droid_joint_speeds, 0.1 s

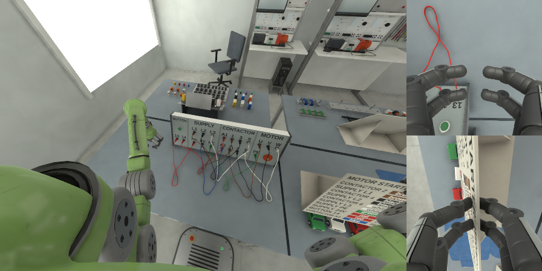R joints 51 35 70 12 111 158 59, 418 -619 1206, 1 0 -100, 100 1 1, 0, tips 18 -7 144, 18 5 146, -18 6 146, -18 -6 144. L joints 28 -11 81 43 61 -148 -58, 464 400 1058, 0 0 -100, 0 100 0, 20, tips 18 18 130, 18 -18 131, -18 -17 130, -18 18 130. Torso joints 826. Base. Head 14 50. Camera 105 17 1668, 62 16 -77, 25 -97 0

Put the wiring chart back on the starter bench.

[-0.02, 0.06, -0.12, 0.03, 0.02, -0.03, 0.04, 1.00, 0.000, 0.000, 0.000, 0.000, 0.000, 0.000, 0.000, 0.000, 0.000, 0.000, 0.000, 0.000, -0.03, 0.05, -0.04, -0.03, -0.02, 0.01, 0.01, 0.84, 0.000, 0.000, 0.000, 0.000, 0.000, 0.000, 0.000, 0.000, 0.000, 0.000, 0.000, 0.000, 0.000, -0.236, -0.013, -0.01, 0.00, 0.00]
